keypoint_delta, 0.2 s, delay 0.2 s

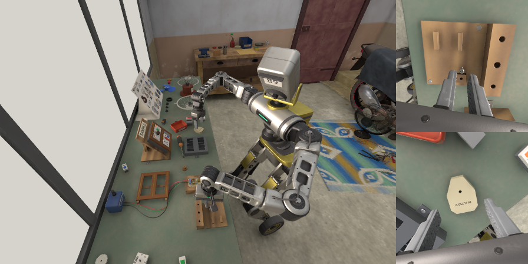R -26 743 999, 0 100 0, 49 0 87, 68. L 19 753 408, 0 100 0, -99 0 10, 18. Base. Camera 808, -3 63 77, 100 5 0

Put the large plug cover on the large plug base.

R499512502499500501498499501 L500500500 B500500500
